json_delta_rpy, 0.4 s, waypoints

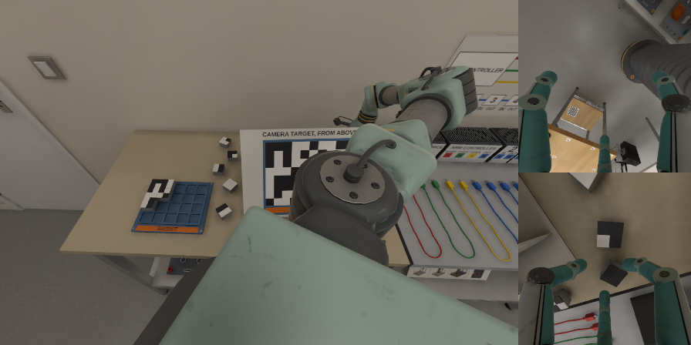R 28 -785 69, 0 1 -100, -42 -91 -1, 60, tips 0 -38 146, 34 19 146, -33 19 146. L 354 382 408, 0 0 -100, 0 -100 0, 142, tips 0 82 147, 71 -41 147, -71 -41 147. Base. Head -62 50. Camera 59 -70 671, 30 -56 -77, -88 -48 0

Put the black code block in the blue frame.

{"right": {"position": {"x": -14.0, "y": -6.7, "z": -1.1}, "rotation": {"roll": -0.2, "pitch": 0.4, "yaw": -0.9}, "thumb": {"thumb_x": 0.0, "thumb_y": -0.1, "thumb_z": 0.0}, "index": {"index_x": -0.6, "index_y": 0.4, "index_z": -0.1}, "middle": {"middle_x": 0.2, "middle_y": -0.2, "middle_z": 0.0}}, "left": {"position": {"x": -0.2, "y": 0.2, "z": 0.2}, "rotation": {"roll": 0.0, "pitch": -0.1, "yaw": 0.0}}, "base": {"forward": 0.1, "left": 0.0, "turn_left": 0.0}}
